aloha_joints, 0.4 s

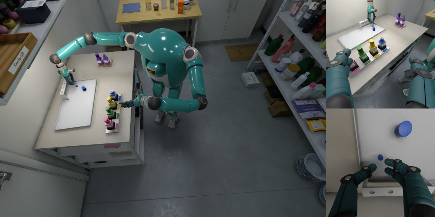R joints 58 89 -54 54 103 -81 -61, 436 -666 916, 5 3 -100, 77 64 6, 18, tips 0 -18 145, 12 17 146, -12 16 146. L joints 71 47 -34 96 -62 70 -140, 459 -6 1097, -16 -87 -47, -97 22 -8, 126, tips 0 75 145, 12 -74 147, -12 -74 147. Torso joints 466. Base. Camera 853 464 1874, -45 -27 -85, -44 89 -5
[1.248, 0.825, -0.597, 1.683, -1.084, 1.215, -2.446, 1.00, 0.000, 0.075, 0.145, 0.012, -0.074, 0.147, -0.012, -0.074, 0.147, 1.009, 1.558, -0.944, 0.939, 1.794, -1.410, -1.065, 0.14, 0.000, -0.018, 0.145, 0.012, 0.017, 0.146, -0.012, 0.016, 0.146, 0.466, 0.000, 0.000, 0.000]

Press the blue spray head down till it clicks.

[1.247, 0.825, -0.597, 1.682, -1.084, 1.215, -2.446, 1.00, 0.000, 0.075, 0.145, 0.012, -0.074, 0.147, -0.012, -0.074, 0.147, 0.990, 1.551, -0.943, 0.940, 1.798, -1.389, -1.066, 0.14, 0.000, -0.018, 0.145, 0.012, 0.017, 0.146, -0.012, 0.017, 0.146, 0.466, 0.000, 0.000, 0.000]
